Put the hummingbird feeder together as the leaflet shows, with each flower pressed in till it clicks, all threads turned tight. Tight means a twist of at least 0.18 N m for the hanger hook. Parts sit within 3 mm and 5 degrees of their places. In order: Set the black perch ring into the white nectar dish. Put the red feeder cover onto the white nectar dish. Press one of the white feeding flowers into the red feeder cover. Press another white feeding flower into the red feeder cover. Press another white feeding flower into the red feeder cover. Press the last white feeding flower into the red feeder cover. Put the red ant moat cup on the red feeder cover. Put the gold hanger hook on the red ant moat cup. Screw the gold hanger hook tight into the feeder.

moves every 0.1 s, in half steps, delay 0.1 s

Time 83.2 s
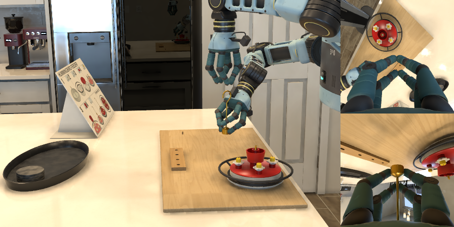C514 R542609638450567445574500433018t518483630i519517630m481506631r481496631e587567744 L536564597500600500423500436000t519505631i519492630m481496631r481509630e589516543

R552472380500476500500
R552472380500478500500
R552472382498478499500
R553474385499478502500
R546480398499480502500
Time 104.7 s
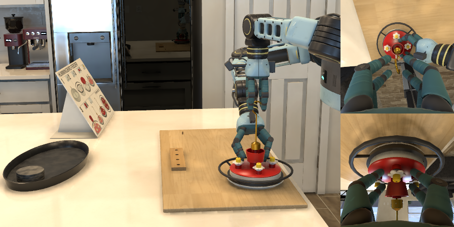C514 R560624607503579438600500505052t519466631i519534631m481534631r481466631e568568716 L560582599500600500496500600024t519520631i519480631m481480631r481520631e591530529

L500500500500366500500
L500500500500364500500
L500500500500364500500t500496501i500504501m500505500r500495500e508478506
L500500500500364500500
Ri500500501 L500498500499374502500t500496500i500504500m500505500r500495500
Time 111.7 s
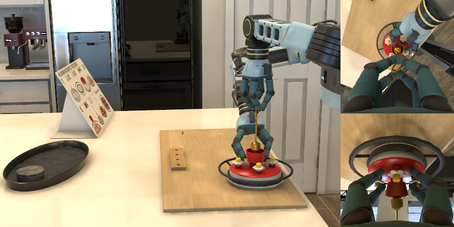C514 R560624607503579438600500505052t519466631i519534631m481534631r481466631e568568716 L560583599500600500587500549000t519504630i519495631m481496631r481505631e590534529

L500500500500630500500i500532477m500533476r500467476
L500502500500630500500t500487492i500523485m500523484r500476484
Ri500499500 L500502500500614500500t500503499i500503496m500502496r500497496e496512499
L501500498500540500500t500514501i500487500m500487500r500513500
L501500498500456500500t500515502i500486501m500485501r500515501
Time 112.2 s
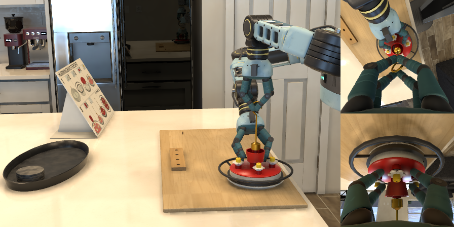C514 R560624607503579438600500505052t519466631i519534631m481534631r481466631e568568716 L560583599500600500592500460000t519506629i519494630m481494630r481506630e589537529

L501500498500394500500i500487502m500487501
L500500500500370500500t500507501e504486501
Ri500499501 L500500500500366500500t500502500r500503500
L502500501500366500500e506480502
L502500501500364500500
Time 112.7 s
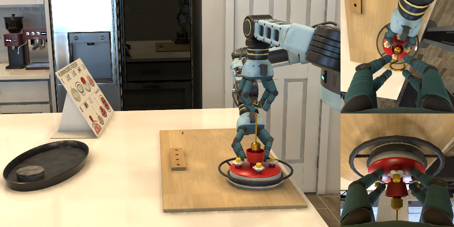C514 R560624607502579438600500505052t519466631i519534631m481534631r481466631e568568716 L560583599500600500593500537024t519520631i519481631m481480631r481520631e589535529

L500500500500364500500
L500500500502364501500e509480501
L500500500502366501500
L500500500500366500500
Ri500498502 L500500500500366500500
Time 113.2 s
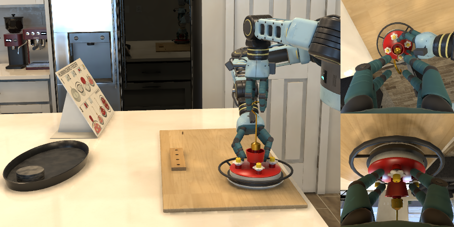C514 R560624607503579438600500505052t519466631i519534631m481534631r481466631e568568716 L560583599500600500516500599024t519520631i519480631m481480631r481520631e591531529

Rt500500501 L500500500500364500500e506480505
L500500500500364500500
L502498501500366500500
Ri500499501 L500498500500366500500t500495500i500505500m500504500r500495500
Rt501501500 L500500500500366500500e508478506
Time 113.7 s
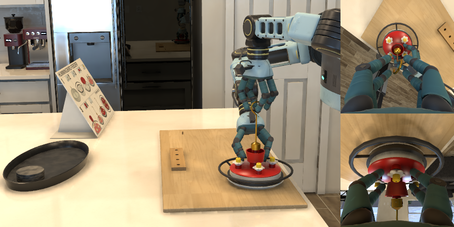C514 R560624607503579438600500504052t518466632i519533632m481534631r481466631e568568716 L560583599500600500424500565024t519520631i519480631m481480631r481520631e592527530

L500500500500372500500t500495500i500506500m500504500r500495500
L500500500500410500500t500495500i500506500m500504500r500495500
L500500500500454500500t500495500i500505500m500504500r500495500
Ri500499500 Lt500495500i500506500m500504500r500495500
Lt500495500i500506500m500504500r500495500
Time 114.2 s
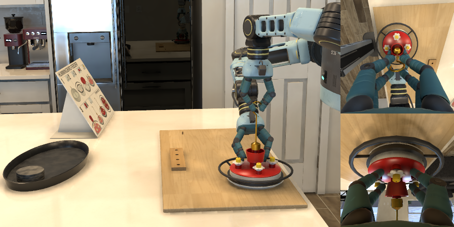C514 R560624607503579438600500505052t518466631i519534632m481534631r481466631e568568716 L560583599500600500400500500007t519512631i519488631m481486631r481512631e594524530

Rt501501499 Lt500495500i500506500m500504500r500495500
L500500500500508500500t500495500i500505500m500504500r500495500
L500500500500546500500t500496500m500504500r500495500
Rt501501500i500499501 L500500500500590500500m500504500
L500500500500620500500m500504500e494516495
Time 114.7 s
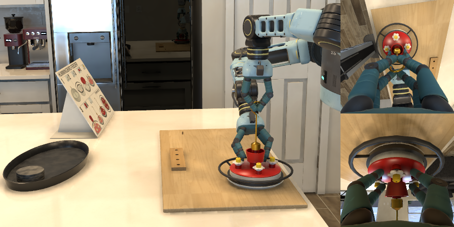C514 R560624607503579438600500505052t519466630i519534631m481534631r481466631e568568716 L560583599500600500401500515000t519507632i519493632m481491631r481506631e594524530

Rt501501501 L501502498500632500500i500504498m500501499r500498499
L501502498500634500500t500495498i500508496m500505498r500494497
L501500498500636500500
L500500500500636500500e494516498
L500500500500634500500t500487494i500519490m500516492r500482491
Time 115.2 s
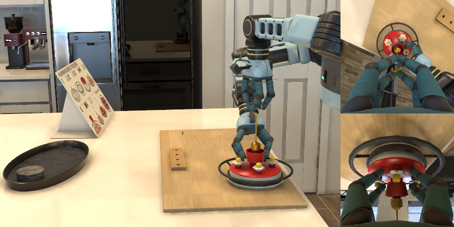C514 R560624607503579438600500505052t519466631i519534631m481534631r481466631e568568716 L560583599500600500459500591000t519506632i519494632m481493631r481505631e592529529

L500500500500634500500t500479488i500530480m500527483r500471481
L500500500500634500500t500476484i500535474m500532477r500466475
L500500500500636500500t499477485r500468476e494516498
L500500500500636500500
L500500500500636500500
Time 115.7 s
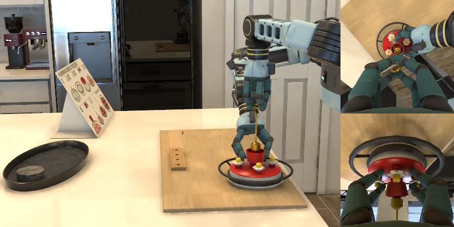C514 R560624607503579438600500505052t519466631i519534631m481534631r481466631e568568716 L560583599500600500557500582000t519504630i519494631m481494630r481503631e590533529

L500500500500636500500t500478486e495516496
L500500500500634500500
Ri500499501 L501500498500634500500i500534475m500531478
L500500500500634500500t500486492i500525484m500522486r500478485e496512499
L500500500500620500500t500503498i500504495m500503496r500499496
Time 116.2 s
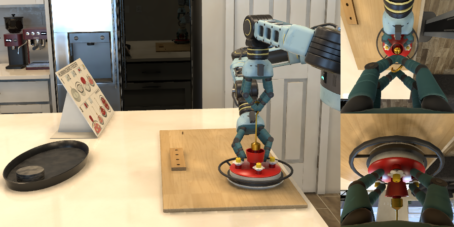C514 R560624607503579438600500505052t519466631i519534631m481534631r481466631e568568716 L560583599500600500600500494000t519504630i519494631m481494630r481503631e589536529

L500500500500544500500t500515500i500488499m500488500r500515500
L501500498500458500500t499515501i500486500m500487501r500516501
L501500498500394500500m500488502
L500500500500372500500t500506501i500492501m500492501e506482502
L500500500500366500500t500502500
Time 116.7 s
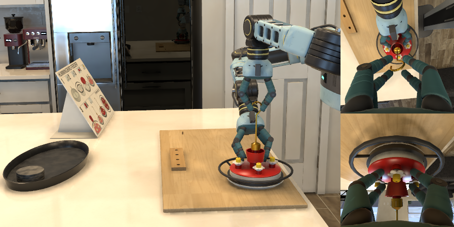C514 R560624607503579438600500505052t519466631i519534631m481534631r481466631e568568716 L560583599500600500600500497021t518519631i519482631m481482631r481518631e589537529

L500500500500366500500m500499500
L500500500500364500500
L500500500500364500500e506482502
L500500500500364500500
L500500500500366500500
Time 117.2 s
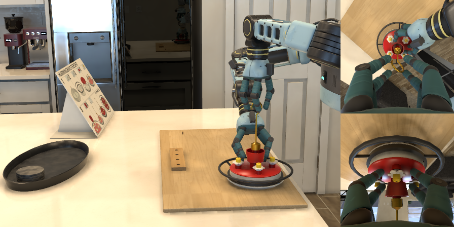C514 R560624607503579438600500505052t519466631i519534631m481534631r481466631e568568716 L560583599500600500554500584024t519520631i519480631m481480631r481520631e590533529

L500500500500366500500e506482502
L500500500500366500500
L502500501500364500500
L502500501500364500500e508480503
L500500500500366500500
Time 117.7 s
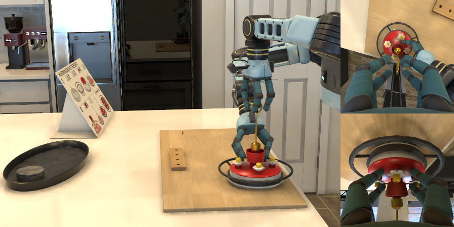C514 R560624607503579438600500505052t519466631i519534631m481534631r481466631e568568716 L560583599500600500466500594024t519520631i519480631m481480631r481520631e592529529

L500500500500366500500t500495500i500505500m500504500r500495500
L500500500500366500500
L500500500499372502500t500495500i500505500m500504500r500494500e508478506
L500500500500410500500t500495500i500505500m500504500r500494500
L500500500500454500500t500495500i500505500m500504500r500494500
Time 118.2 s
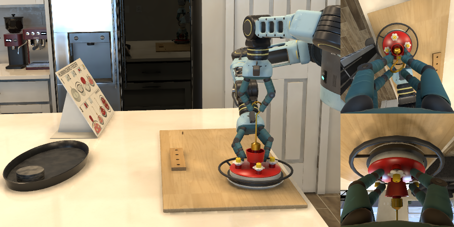C514 R560624607503579438600500505052t519466631i519534631m481534631r481466631e568568716 L560583599500600500401500512014t519515631i519485631m481484631r481515631e593525530

Lt500495500i500505500m500504500r500494500
Lt500495500i500505500m500504500r500494500
Lt500495500i500505500m500504500r500494500
L500500500500508500500t500495500i500505500m500504500r500495500
L500500500500546500500t500496500i500505500m500504500
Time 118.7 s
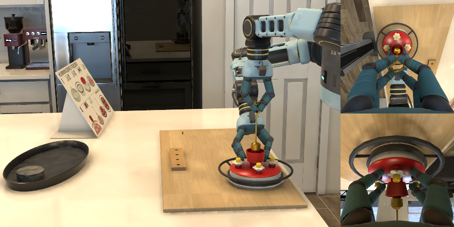C514 R560624607503579438600500505052t519466631i519534631m481534631r481466631e568568716 L560583599500600500400500500000t519508631i519492631m481489631r481507631e594524530

L500500500500590500500m500504501
L500500500500620500500m500505500e492516497
L500500500500632500500i500503499m500502499r500497499
L501500498500634500500t500495498i500507497m500504498r500494497
L501500498500636500500t500488494i500517491m500514492r500484491
